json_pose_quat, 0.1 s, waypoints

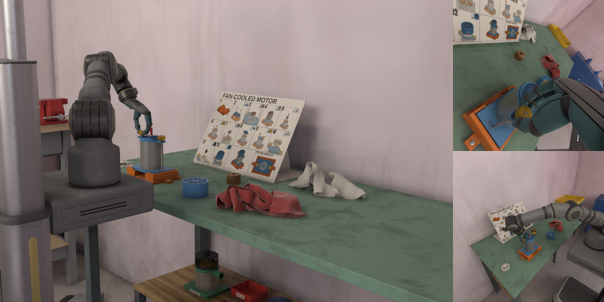R 433 334 155, 0 2 -100, 21 -98 -2, 17, tips 14 25 105, 21 53 105, 6 55 105. Base. Camera -620 -1223 463, 67 72 -20, 73 -68 1
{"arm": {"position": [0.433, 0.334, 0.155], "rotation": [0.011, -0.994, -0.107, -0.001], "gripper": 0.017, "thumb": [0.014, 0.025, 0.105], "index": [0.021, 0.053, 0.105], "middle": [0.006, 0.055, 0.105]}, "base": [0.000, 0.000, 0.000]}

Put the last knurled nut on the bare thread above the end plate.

{"arm": {"position": [0.432, 0.336, 0.159], "rotation": [0.010, -0.973, -0.230, 0.000], "thumb": [0.014, 0.024, 0.105], "index": [0.021, 0.054, 0.105], "middle": [0.006, 0.056, 0.105]}, "base": [-0.001, 0.000, 0.001]}
